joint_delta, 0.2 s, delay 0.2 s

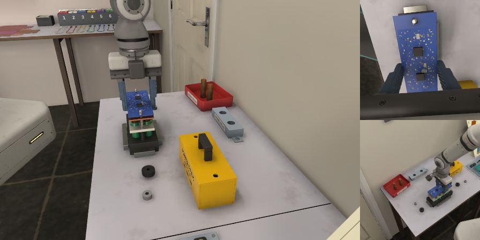R joints -33 19 128 0 33 -81, 392 215 917, 0 -1 -100, 91 41 -1, 55. Torso joints 493. Base. Camera 605 -312 1182, -18 86 -49, 98 20 -1

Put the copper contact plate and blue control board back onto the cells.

R500520505500476501515 B500500500
